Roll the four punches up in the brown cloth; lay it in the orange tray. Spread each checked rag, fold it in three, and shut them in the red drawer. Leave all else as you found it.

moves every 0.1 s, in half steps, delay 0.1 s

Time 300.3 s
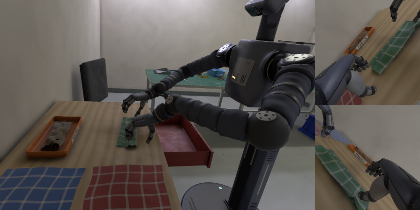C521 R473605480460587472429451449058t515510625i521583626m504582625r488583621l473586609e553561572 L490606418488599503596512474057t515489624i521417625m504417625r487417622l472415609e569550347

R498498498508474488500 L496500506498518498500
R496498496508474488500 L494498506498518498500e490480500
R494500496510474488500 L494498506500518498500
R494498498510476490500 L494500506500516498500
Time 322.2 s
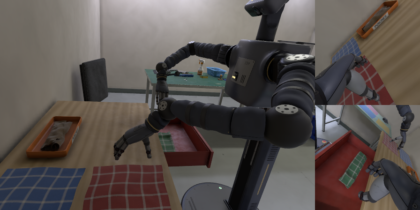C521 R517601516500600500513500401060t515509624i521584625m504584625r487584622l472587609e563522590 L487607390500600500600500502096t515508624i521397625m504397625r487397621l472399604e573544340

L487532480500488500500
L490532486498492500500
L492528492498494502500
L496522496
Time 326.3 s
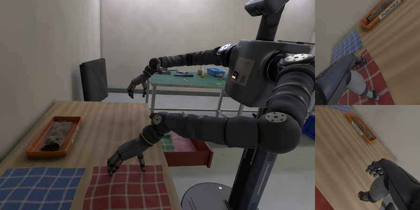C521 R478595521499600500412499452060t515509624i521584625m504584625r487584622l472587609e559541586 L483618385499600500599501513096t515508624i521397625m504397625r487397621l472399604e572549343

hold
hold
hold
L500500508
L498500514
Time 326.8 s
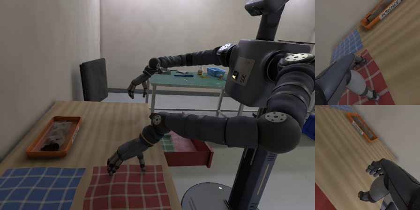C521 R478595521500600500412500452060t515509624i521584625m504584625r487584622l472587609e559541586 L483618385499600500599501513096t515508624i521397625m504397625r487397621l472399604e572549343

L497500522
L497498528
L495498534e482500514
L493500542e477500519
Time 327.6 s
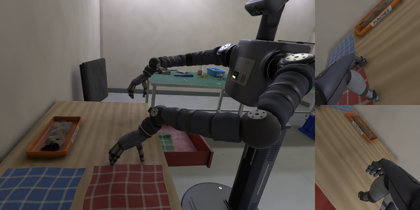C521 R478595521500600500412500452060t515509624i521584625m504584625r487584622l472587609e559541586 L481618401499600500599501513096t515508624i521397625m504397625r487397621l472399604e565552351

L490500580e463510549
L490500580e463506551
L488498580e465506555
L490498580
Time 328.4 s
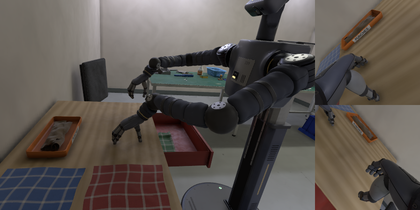C521 R478595521500600500412500452060t515509624i521584625m504584625r487584622l472587609e559541586 L476618435499600499599501513096t515508624i521397625m504397625r487397621l472399604e550556375

L490500580e476498569
L490498578e480498571
L490500574
L490500566
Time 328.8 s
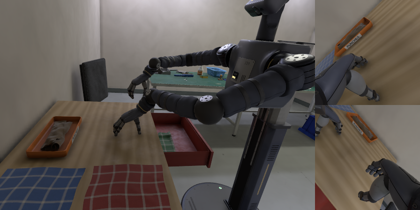C521 R478595521500600500412500452060t515509624i521584625m504584625r487584622l472587609e559542586 L474618452499600499599501513096t515508624i521397625m504397625r487397621l472399604e545557390

L492500556
L495498546
L495498536
L495500530
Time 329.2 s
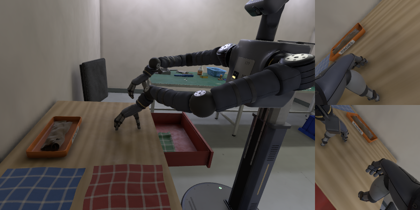C521 R478595521500600500412500452060t515509624i521584625m504584625r487584622l472587609e559541586 L472618465500600499599501512096t515508624i521397625m504397625r487397621l472399604e544557403

L497500522
L498500516
L498500508
hold
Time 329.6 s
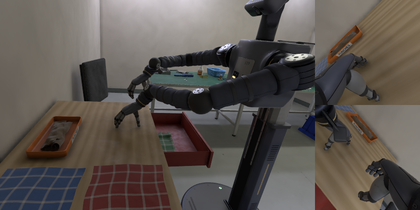C521 R478595521500600500412500452060t515509624i521584625m504584625r487584622l472587609e559541586 L471618470499600499599501513096t515508624i521397625m504397625r487397621l472399604e544556409

hold
L502488484
L505476470e493488462
L505474460e495486452
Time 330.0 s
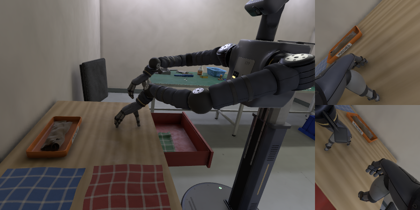C521 R478595521500600500412500452060t515509624i521584625m504584625r487584622l472587609e559541586 L471617469499600499599501513096t515508624i521397625m504397625r487397621l472399604e544556408

L507482456502500498500e499492450
L507488448
L508494440
L510496428
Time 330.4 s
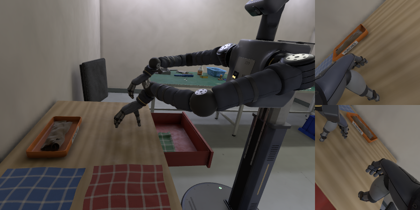C521 R478595521500600500412500452060t515509624i521584625m504584625r487584622l472587609e559541586 L472613461500600500599500513096t515508624i521397625m504397625r487397621l472399604e544554396

L512498418
L512498410e520492419
L513498404
L513496400
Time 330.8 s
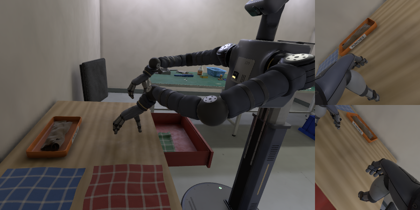C521 R478595521500600500412500452060t515509624i521584625m504584625r487584622l472587609e559542586 L475612445500600500599500513096t515508624i521397625m504397625r487397621l472399604e547554380

L515498396
L515498396e540486423
L515498398e542484429
L515498404e542484437
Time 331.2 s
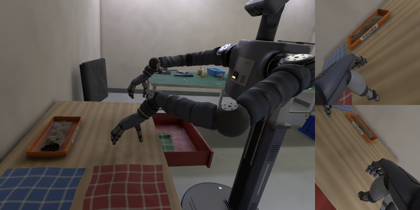C521 R478595521500600500412500452060t515509624i521584625m504584625r487584622l472587609e559542586 L478612420500600500599500513096t515508624i521397625m504397625r487397621l472399604e556552362

L514500410
L512500418
L510500426
L510502438
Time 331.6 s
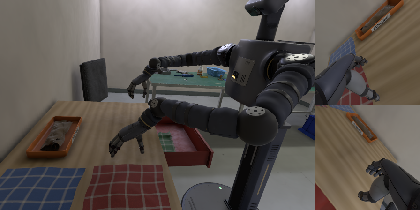C521 R478595521500600500412500452060t515509624i521584625m504584625r487584622l472587609e559541586 L481612400500600500599500513096t515508624i521397625m504397625r487397621l472399604e565550350

L507506446
L507514454
L507522462e516494484
L505522476498500502500e510500492
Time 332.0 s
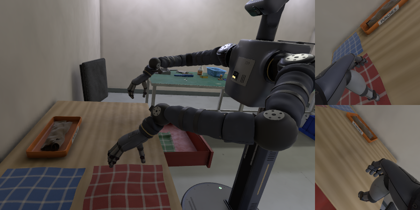C521 R478595521500600500412500452060t515509624i521584625m504584625r487584622l472587609e559541586 L483613388500600500599500512096t515508624i521397625m504397625r487397621l472399604e571549344

L500516488
L500512496500500500500
L500510498
L500508500
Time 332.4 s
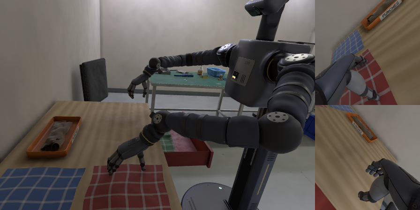C521 R478595521500600500412500452060t515509624i521584625m504584625r487584622l472587609e559541586 L483617385499600500599501512096t515508624i521397625m504397625r487397621l472399604e573549343

L500506500
hold
hold
L500500504
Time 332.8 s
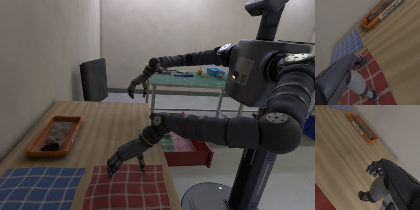C521 R478595521500600500412500452060t515509624i521584625m504584625r487584622l472587609e559541586 L483618385499600500599501512096t515508624i521397625m504397625r487397621l472399604e573550343

L500500508
L500500514
L498500518
L497500520m500501500
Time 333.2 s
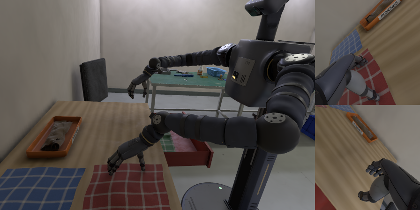C521 R478595521500600500412500452060t515509624i521584625m504584625r487584622l472587609e559541586 L483618387499600500599501512096t515508624i521397625m504397625r487397621l472399604e572550344

L497502524
L495500532
L493500540
L493502548
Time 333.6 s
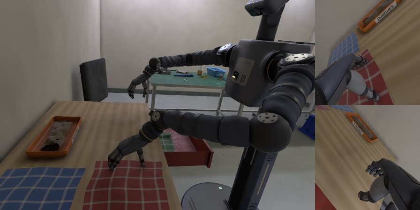C521 R478595521500600500412500452060t515509624i521584625m504584625r487584622l472587609e559541586 L482618393499600500599501512095t515508624i521397625m504398625r487397621l472399604e570551346

L492500556e471506529
L492500562m500499500e469506533
L490502568e469510539
L490500570e469510543
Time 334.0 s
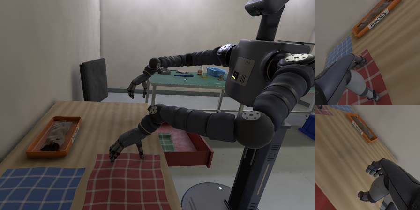C521 R478595521500600500412500452060t515509624i521584625m504584625r487584622l472587609e559542586 L480618405499600500599501512096t515508624i521397625m504398625r487397621l472399604e564553353

L490500572m501500500e469510545
L490500572e469510549
L490500572e471510549
L490500568e473508549
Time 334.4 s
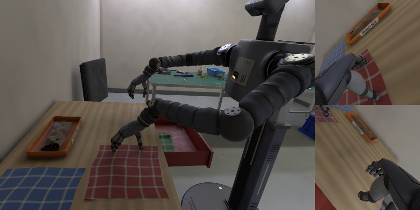C521 R478595521500600500412500452060t515509624i521584625m504584625r487584622l472587609e559541586 L478618419499600500599501512096t515508624i521397625m504397625r487397621l472399604e557555363

L492500566e475506549
L490500566
L490500566
L492500570
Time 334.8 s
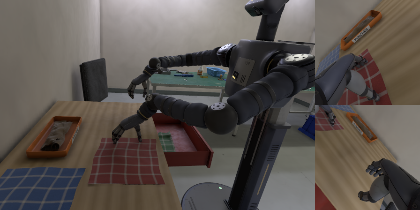C521 R478595521500600500412500452060t515509624i521584625m504584625r487584622l472587609e559542586 L476618436499600500599501512096t515508624i521397625m504397625r487397621l472399604e551557374

L492500570
L490500570
L490500568e482496562
L492500564m499501501
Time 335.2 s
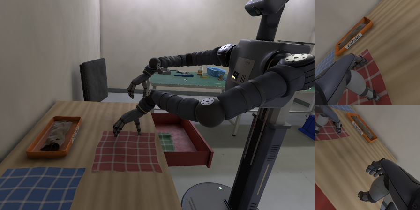C521 R478595521500600500412500452060t515509624i521584625m504584625r487584622l472587609e559542586 L474618451499600500599501512096t515508624i521397625m504397625r487397621l472399604e547558387

L492500558
L493500550
L495500542
L495502534
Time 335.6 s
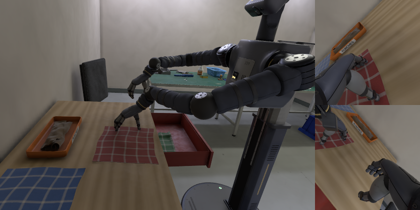C521 R478595521500600500412500452060t515509624i521584625m504584625r487584622l472587609e559542586 L472618463499600500599501512096t515508624i521397625m503398626r487397621l472399604e545558400

L495502528m501500500
L497500522
L498500516
L498502510
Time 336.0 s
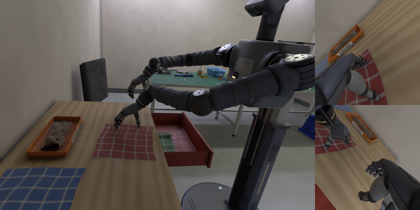C521 R478595521500600500412500452060t515509624i521584625m504584625r487584622l472587609e559542586 L471618468499600500599501513096t515508624i521397625m504398626r487397621l472399604e544557406

Lm501500499
hold
hold
hold
Rt500496500i500504500m500504500r500505500l500504499 L500484498t500493500i500507500m500507500r500507500l500505502
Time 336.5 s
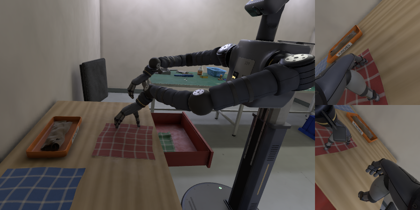C521 R478595521500600500412500452060t515509624i521584625m504584625r487584622l472587609e559542586 L471618469499600500599501512096t515508624i521397625m505398625r487397621l472399604e544557408

L500468494t500487500i500513500m499513500r500513500l500510505
L498466492t500488500i500512500m499513501r500513500l500506503e492480484
R500500498l500501500 L498476486t500497500i500501500m500502500r500506500l500503501
R498502492 L497482470500502500500t500489500i500505500m500504500r500507500l500506501
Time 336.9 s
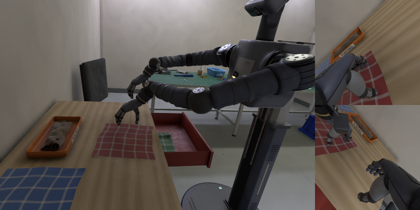C521 R478595521500600500412500452067t515506624i521588626m504588625r487589622l472591608e559542586 L471613468499600500599501512071t515496624i521410625m504410625r487410621l472407608e543555406

R496506484500504500500 L495488452500504500500t500498500i500502500m500502500r500501500l500502501
R493508474500508500500 L492492428500506500500t500499500m500503500l500501501
R489510466500510500500 L490492410500506498500l501500500
R487512458500512502500 L491494398500508498500l500499500e514490412
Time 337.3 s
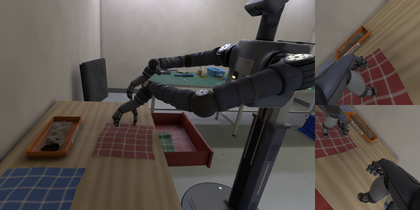C521 R477596517500600500411500455068t515505624i521588625m504588625r487589622l472591609e557543584 L470610456499600500600501509066t515493624i521412626m504412625r487412621l472410609e543554396

R485516452502512502500 L489496396500510500500e518486412
R485518448502514500500 L489496400500510500500l500499500
R483516446500514500500 L490496410500508500500
R482518441500514500500 L492498426500508500500
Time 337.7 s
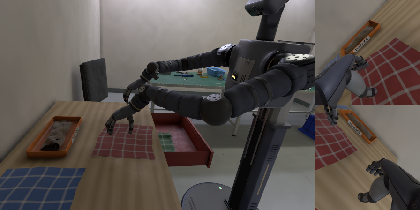C521 R474600506500600500407500464068t515505624i521588625m504588625r487589622l472591609e551549577 L467609434499600500600501502067t515494625i521412626m504412625r487412621l472409609e547552378

R480518433500514500500 L494500442500508500500
R478518419500514500500 L491502450500506500500
R474518407500516500500e450526419 L491504452500506500500l500499500
R475518403500516502500 L493506454500506500500
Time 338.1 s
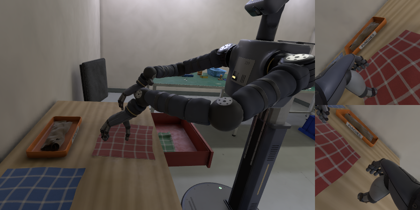C521 R469604490501600500403501475068t515505624i521588625m504588625r487589622l472591609e542556564 L466609421499600500600501497067t515494625i521412626m504412625r487412621l473410609e551551368

R476520407500514502500 L493506462500506500500
R482522425500510500500 L497506476500504500500
R485524446500508500500 L498508486500502500500
R491528464500506502500 L500516494e502500498
